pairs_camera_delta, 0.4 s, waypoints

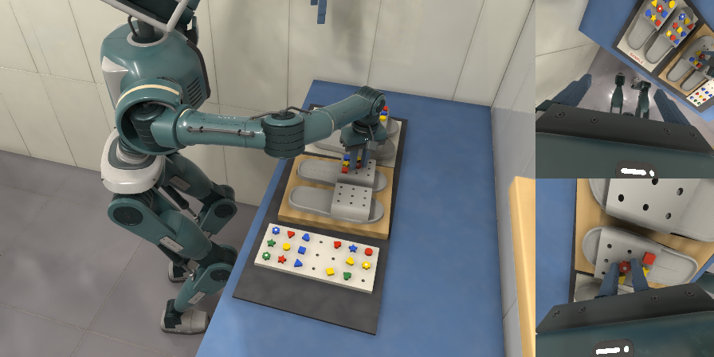R 251 -42 1288, 1 72 70, -96 20 -20, 22. L 142 -480 1324, 1 71 70, 9 70 -71, 110. Base. Camera 971, -1 -71 -70

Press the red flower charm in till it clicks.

R: position x=+0 y=-7 z=-6 | L: position x=+0 y=+0 z=+0 | base forward=+0 left=+0 turn_left=+0.0
